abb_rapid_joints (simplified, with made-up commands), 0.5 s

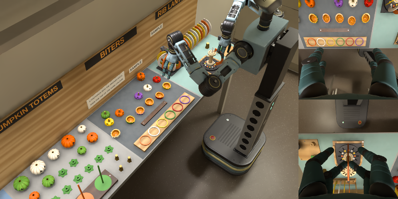R joints 95 28 -102 133 87 -80 13, 278 -43 168, -1 0 -100, -1 100 0, 56, tips 19 -42 133, 19 31 135, -19 8 129, -19 -8 129. L joints -63 83 89 112 98 -115 107, 338 458 339, 0 0 -100, 0 -100 0, 112, tips 19 66 131, 19 -66 131, -19 -66 131, -19 66 131. Torso joints 739. Base. Camera -385 1499 1514, 44 -50 -75, -76 -64 -2
T_ROB_R: MoveAbsJ [95.1,28.2,-102.2,132.6,87.1,-79.8,13.4], v10, fine, tool0;
T_ROB_R: g_MoveTo 56.1;
T_ROB_R: Set_thumb [18.6,-41.6,133.3];
T_ROB_R: Set_index [18.6,30.7,134.5];
T_ROB_R: Set_middle [-18.6,8.0,128.9];
T_ROB_R: Set_ring [-18.6,-8.4,129.1];
T_ROB_L: MoveAbsJ [-62.7,83.3,89.4,112.3,97.7,-115.4,107.3], v10, fine, tool0;
T_ROB_L: g_MoveTo 111.7;
T_ROB_L: Set_thumb [18.6,66.1,131.1];
T_ROB_L: Set_index [18.6,-66.1,131.0];
T_ROB_L: Set_middle [-18.6,-66.1,131.0];
T_ROB_L: Set_ring [-18.6,66.1,131.1];
Set_torso [739.4];
Set_base [0.0,0.0,0.0];

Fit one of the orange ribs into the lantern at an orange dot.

T_ROB_R: MoveAbsJ [94.0,28.0,-103.6,132.4,85.0,-78.9,13.7], v30, fine, tool0;
T_ROB_R: g_MoveTo 56.6;
T_ROB_R: Set_thumb [18.7,-41.8,133.3];
T_ROB_R: Set_index [18.6,31.1,134.6];
T_ROB_R: Set_middle [-18.6,2.9,126.6];
T_ROB_R: Set_ring [-18.6,-3.3,126.8];
T_ROB_L: MoveAbsJ [-62.7,83.3,89.5,112.2,97.7,-115.5,107.3], v10, fine, tool0;
Set_base [0.0,0.1,0.0];
